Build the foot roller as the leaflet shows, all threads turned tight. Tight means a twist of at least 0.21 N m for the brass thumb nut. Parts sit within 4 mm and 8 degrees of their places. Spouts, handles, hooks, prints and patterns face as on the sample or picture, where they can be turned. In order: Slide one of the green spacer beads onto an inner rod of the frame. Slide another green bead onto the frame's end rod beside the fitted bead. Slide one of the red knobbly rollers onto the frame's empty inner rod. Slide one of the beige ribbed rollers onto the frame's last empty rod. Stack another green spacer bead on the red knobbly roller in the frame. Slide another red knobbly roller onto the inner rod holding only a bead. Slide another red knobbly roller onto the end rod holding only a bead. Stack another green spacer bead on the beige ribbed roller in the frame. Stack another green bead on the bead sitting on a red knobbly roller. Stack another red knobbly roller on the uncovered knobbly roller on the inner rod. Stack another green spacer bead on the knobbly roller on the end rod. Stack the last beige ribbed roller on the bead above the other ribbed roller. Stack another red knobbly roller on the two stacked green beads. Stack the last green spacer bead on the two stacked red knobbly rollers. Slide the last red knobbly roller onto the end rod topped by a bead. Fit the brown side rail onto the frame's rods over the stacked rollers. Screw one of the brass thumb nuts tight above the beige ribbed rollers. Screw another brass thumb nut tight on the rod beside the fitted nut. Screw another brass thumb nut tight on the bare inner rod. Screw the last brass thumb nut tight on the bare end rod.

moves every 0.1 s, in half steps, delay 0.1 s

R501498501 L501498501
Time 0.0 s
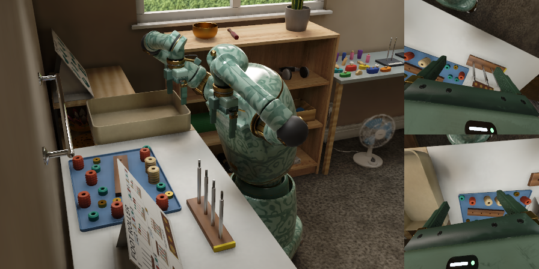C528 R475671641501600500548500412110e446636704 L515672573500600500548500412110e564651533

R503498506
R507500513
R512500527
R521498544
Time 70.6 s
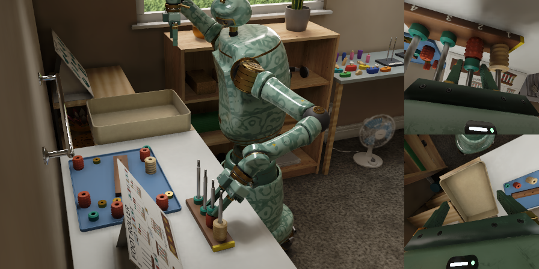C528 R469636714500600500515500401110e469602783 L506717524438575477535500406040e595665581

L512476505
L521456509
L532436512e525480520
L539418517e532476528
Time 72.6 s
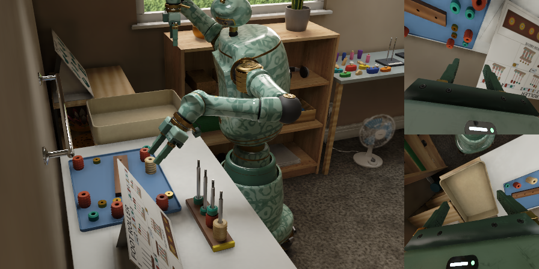C528 R469636714500600500515500401110e469602783 L457683547439575476536499407056e563647562

L411502558501500502503
L413502561
L415502564
L417502568
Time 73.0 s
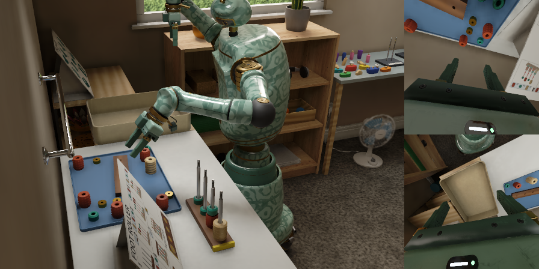C528 R469636714500600500515500401110e469602783 L435684561439575476536499407059e537650560

L419502571e406504517
L421502572e405500524
L423500571
L423502571498502501500
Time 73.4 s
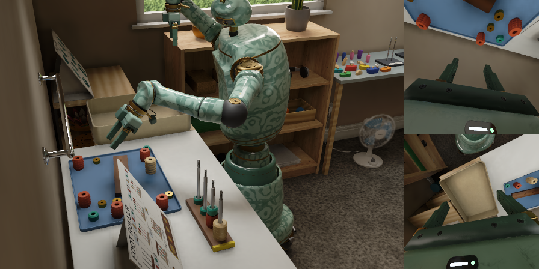C528 R469636714500600500515500401110e469602783 L419685575438575476536499407059e521651563

L421504572
L422504574
L422506574
L423516571
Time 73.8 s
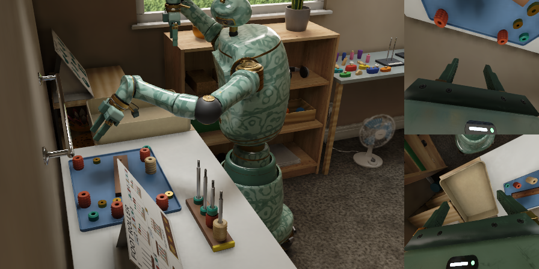C528 R469636714500600500515500401110e469602783 L402686590438575476535499406059e501652573

L427528569e427508566
L434546563e436514566
L441562554
L453580543
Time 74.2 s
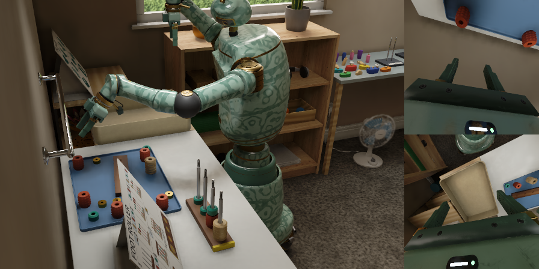C528 R469636714500600500515500401110e469602783 L384694607438575476535499406059e482656591

L465590531
L480590518
L492578509
L497556502
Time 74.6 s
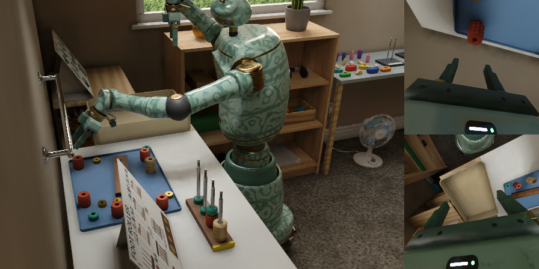C528 R469636714500600500515500401110e469602783 L377713613438575476535499406059e477665600

L500536500
L502516499
hold
hold
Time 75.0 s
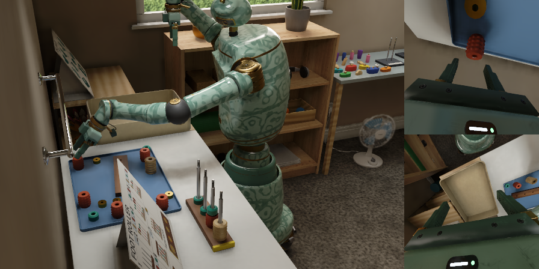C528 R469636714500600500515500401110e469602783 L377720613438575476535499406059e477667601

hold
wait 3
L503506501
L504514500
L502528499e498506504
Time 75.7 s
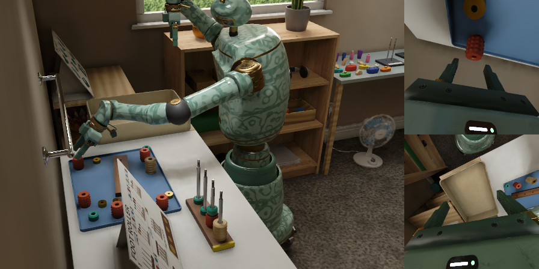C528 R469636714500600500515500401110e469602783 L377721613438575476535499406059e478668601

L502536499
L503532501
L503526501
L502518499
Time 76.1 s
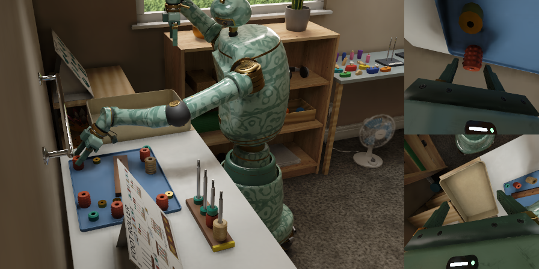C528 R469636714500600500515500401110e469602783 L377728613438575476535499406059e477671602

L500510500
hold
hold
L503500501500500500460
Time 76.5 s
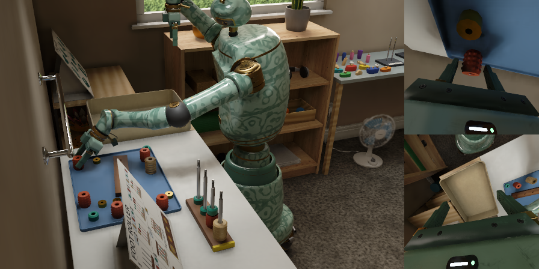C528 R469636714500600500515500401110e469602783 L377730613438575476535499406059e477671603

L502500499500500500460
L502498499500500500460
L500498500500500500490
L500498500500500500490
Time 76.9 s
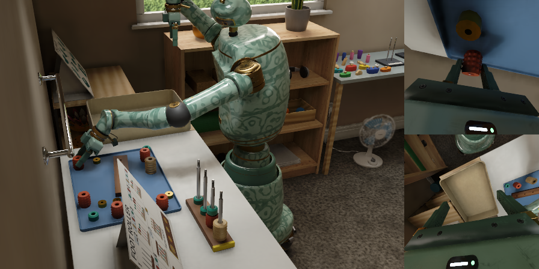C528 R469636714500600500515500401110e469602783 L377730613438575476535499406043e477671603

L501498502500500500490
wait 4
L502488499
L503474498500498500500
L515456489
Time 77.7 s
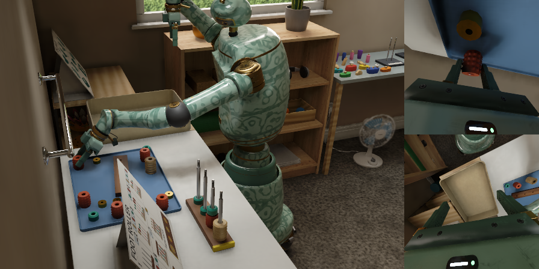C528 R469636714500600500515500401110e469602783 L377728613438575476535499406043e478670602

L529444479
L553444463
L573450450
L580454443e567470416
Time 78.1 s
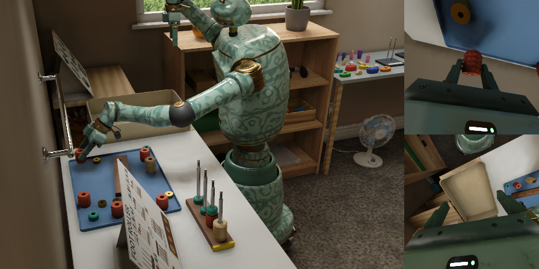C528 R469636714500600500515500401110e469602783 L384719609438575475536499407043e483667593

L580454443
L580454443
L580456443
L580456443
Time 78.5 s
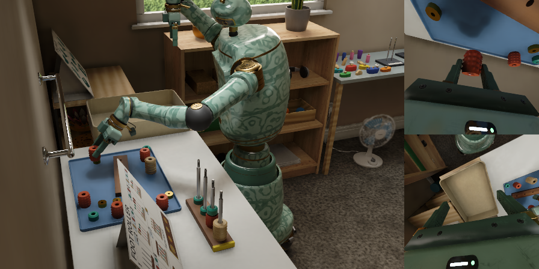C528 R469636714500600500515500401110e469602783 L401709597438574475536499407043e498661576

L582454442500500500500
L582454442
L580456443
L580454443
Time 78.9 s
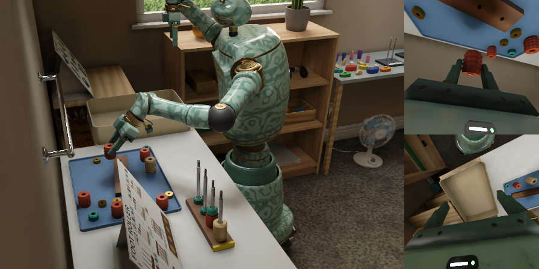C528 R469636714500600500515500401110e469602783 L420698583438574476536499407043e521655563

L580454443
L580454443
L580454443
L580454443
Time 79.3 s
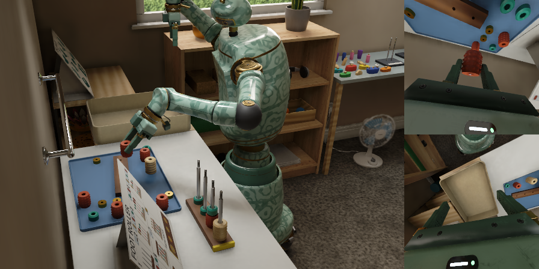C528 R469636714500600500515500401110e469602783 L437688571438574476536499407043e542650560

L580454443
L581456445
L583460444e590494516
L587466446e591502522
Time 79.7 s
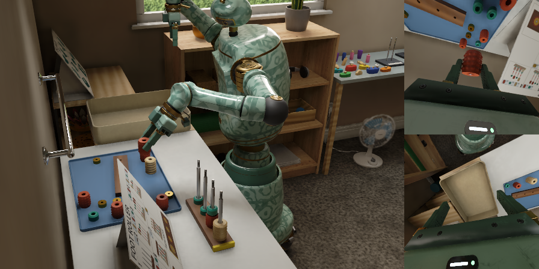C528 R469636714500600500515500401110e469602783 L455679559438575475536499407043e562647562

L590476449
L595488453
L597498456
L598504458e581510546
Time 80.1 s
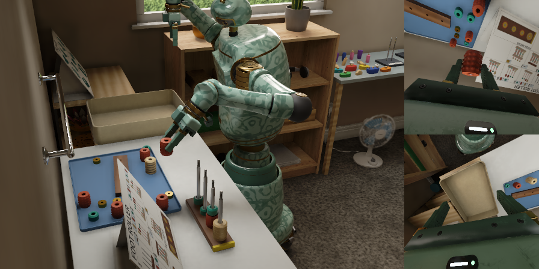C528 R469636714500600500515500401110e469602783 L472675549438575476535499407043e577647567

L597508461e573516548
L586510465e560516544
L574508472e547514538
L551506480
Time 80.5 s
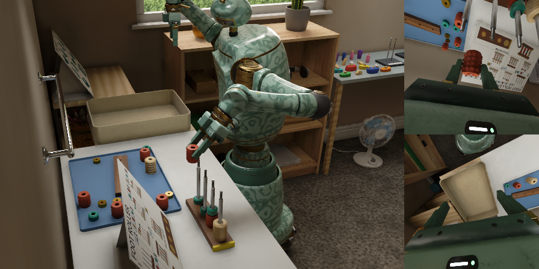C528 R469636714500600500515500401110e469602783 L493676541438575476535499407043e593650577

L532504487
L515502494
hold
hold
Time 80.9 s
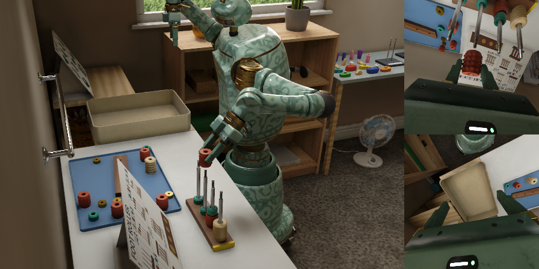C528 R469636714500600500515500401110e469602783 L500678538438575476535499407043e598651581

hold
hold
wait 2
L501508502
L501520502501500497500
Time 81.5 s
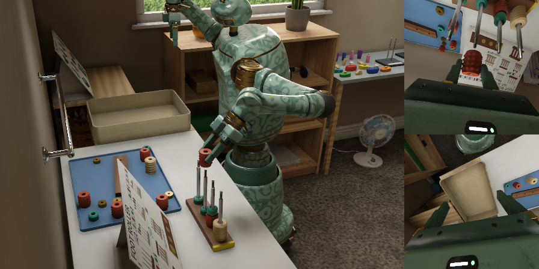C528 R469636714500600500515500401110e469602783 L500678538438575476536499407043e598651581

L500536500
L500548500e502520503
L502552499
L502558499
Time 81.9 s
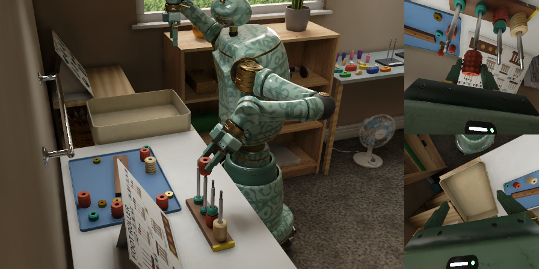C528 R469636714500600500515500401110e469602783 L500687538439576476535499407043e598653582

L503570501e503524505
L501580502e500532504
L500586500e497530502
L500586500e497528502
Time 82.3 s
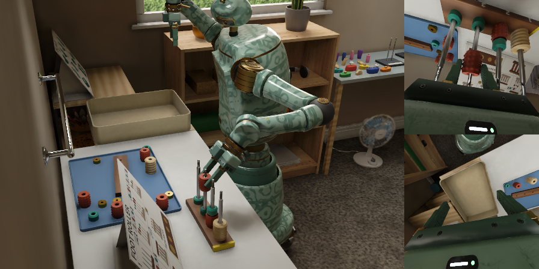C528 R469636714500600500515500401110e469602783 L500703538439576476535499406043e599659583

L501574502e497524502
L501556502500500500500e496518500
L500536500e495514498
L500520500
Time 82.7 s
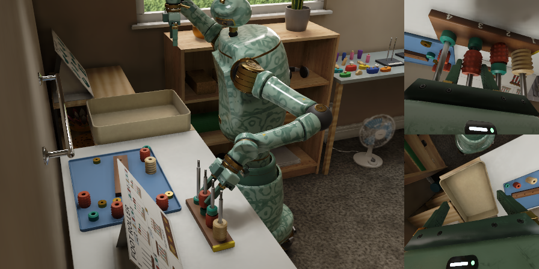C528 R469636714500600500515500401110e469602783 L500717538439575476535499406043e598664583

hold
L500500500
hold
hold
L500498500500500500510
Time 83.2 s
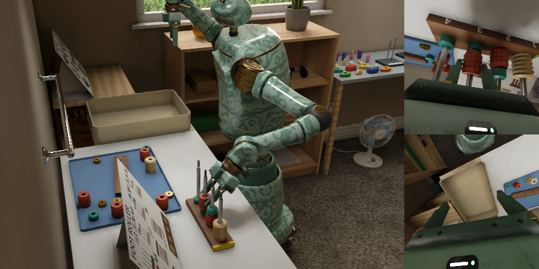C528 R469636714500600500515500401110e469602783 L500719538439576476535499406043e597665583

L500498500500500500507
L501500502
hold
hold
hold
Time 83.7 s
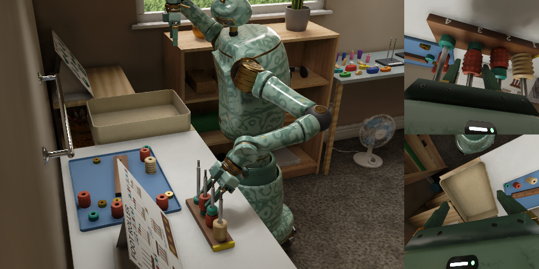C528 R469636714500600500515500401110e469602783 L500719538439576476535499406050e597665583

L500488500
L500474500
L500450500
L502428499e508480502
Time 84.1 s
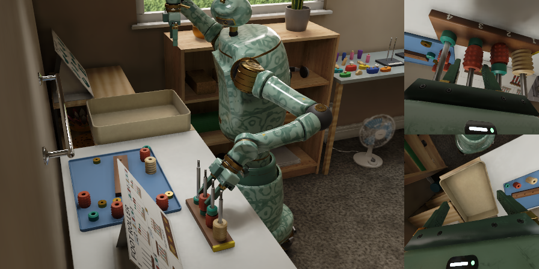C528 R469636714500600500515500401110e469602783 L500714538439576476535499407050e598662583

L500410500e504476500
L500398500e506468499
L499394503e499464494
L497396511e499464494
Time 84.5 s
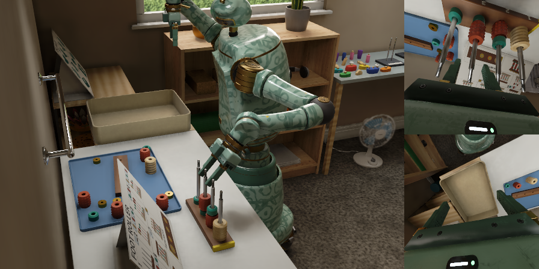C528 R469636714500600500515500401110e469602783 L500695538439576476535499407050e599658583

L486414536e500468496
L475438565e498470497
L466470586e494480494
L461494593500500500503e489484488
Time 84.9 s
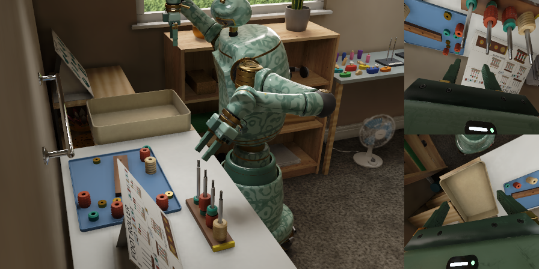C528 R469636714500600500515500401110e469602783 L497679548439576476536499407050e598650582

L450512581e471486473
L436520557501502502500e451492459
L431526500e439500454
L432528449501500502504e434504457
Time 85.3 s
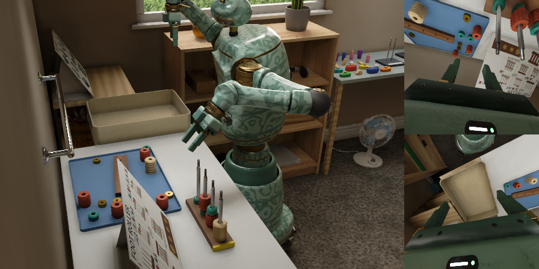C528 R469636714500600500515500401110e469602783 L485682562439575476535499406053e592647576

L432530428e436506460
L427532431e425506462
L417534446498500501500
L409538464
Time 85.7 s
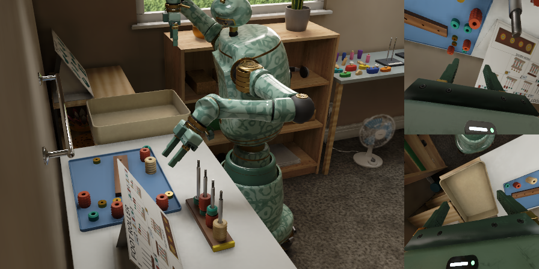C528 R469636714500600500515500401110e469602783 L466690548439575477535499406057e572648565

L404536481
L403536495498500501503
L403536507
L401534512
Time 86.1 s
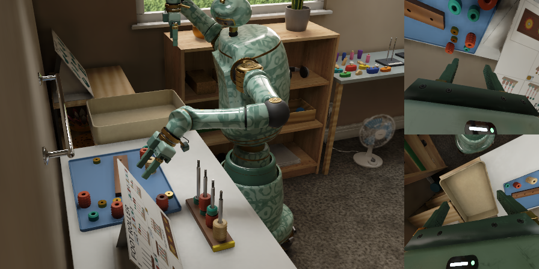C528 R469636714500600500515500401110e469602783 L448697546438575476535499406060e556649561

L400534515
L400534515e398510507
L401534512
L401532512
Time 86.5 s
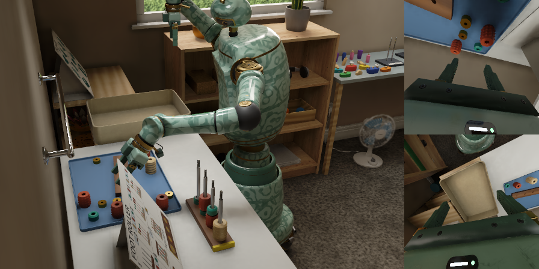C528 R469636714500600500515500401110e469602783 L426705549438575476535499406060e533652560

L402536514
L404534513
L416534511
L432532509499500503500
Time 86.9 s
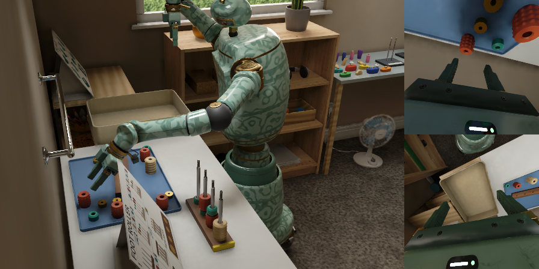C528 R469636714500600500515500401110e469602783 L404713553439575476535499406060e511656567

L459528505
L486522499
L500512496
L501502497
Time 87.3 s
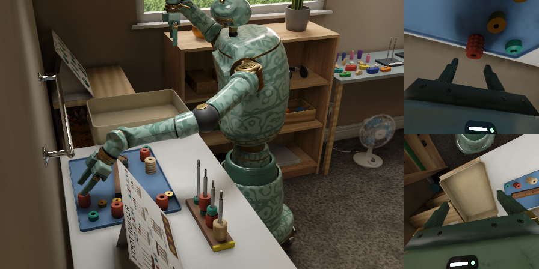C528 R469636714500600500515500401110e469602783 L397720554438575476535499406060e501661573

hold
hold
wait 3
L500506500
L500514500
